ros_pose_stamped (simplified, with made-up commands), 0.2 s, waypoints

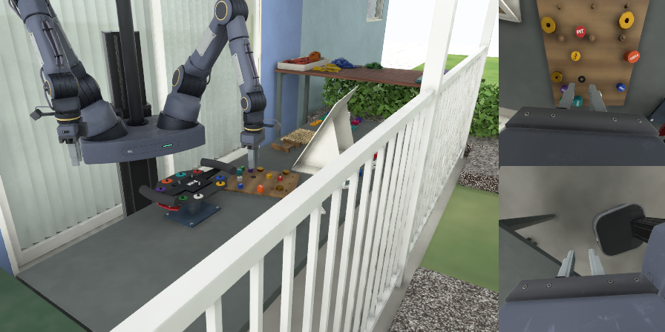R 321 -261 159, 0 0 -100, -96 28 0, 27. L 394 309 65, 0 0 -100, 64 -76 0, 27. Base. Camera 1524 -305 597, -81 43 -39, 47 88 0
right_pose: {position: {x: 0.3212, y: -0.2612, z: 0.1585}, orientation: {x: 0.600, y: -0.800, z: -0.001, w: 0.000}}
right_gripper: {position: 0.0267}
left_pose: {position: {x: 0.3944, y: 0.3087, z: 0.0649}, orientation: {x: -0.939, y: -0.343, z: 0.000, w: 0.001}}
left_gripper: {position: 0.0269}
base: {forward: 0.0000, left: 0.0000, turn_left: 0.000}

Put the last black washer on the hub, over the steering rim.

right_pose: {position: {x: 0.3212, y: -0.2611, z: 0.1585}, orientation: {x: 0.600, y: -0.800, z: -0.001, w: 0.000}}
left_pose: {position: {x: 0.3945, y: 0.3088, z: 0.0612}, orientation: {x: -0.939, y: -0.343, z: -0.001, w: 0.001}}
